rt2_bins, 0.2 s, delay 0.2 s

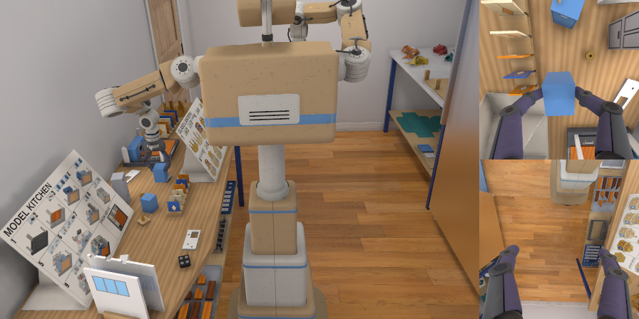R 391 -120 398, 0 0 -100, 0 100 0, 126, tips 0 -74 146, 0 74 147. L 172 499 117, 0 0 -100, -2 100 0, 41, tips 0 29 146, 0 -29 146. Base. Camera -1262 -23 959, 87 10 -49, 8 -99 -7

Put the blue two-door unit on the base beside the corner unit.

0 128 128 128 128 128 128 0 128 128 128 128 128 128 140 152 136 128 128 186 201 128 128 128 128 128 128 128 128 128
